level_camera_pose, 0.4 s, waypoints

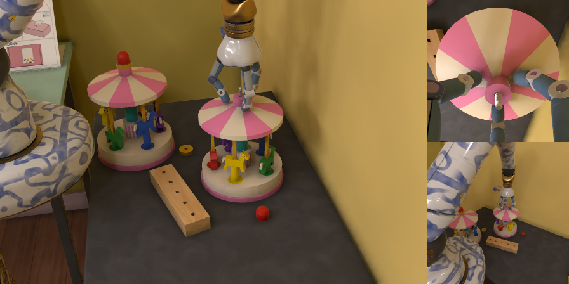R 33 550 1010, 0 100 3, 97 1 -23, 45, tips 0 -30 147, 26 15 147, -26 15 146. Base. Camera 759, -2 55 84, 100 4 0
R508637503500600503597501477045t500500500i500500500m500500500 B500500500

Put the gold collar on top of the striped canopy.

R507629504499600503596501474049t500498500i502501499m498501500
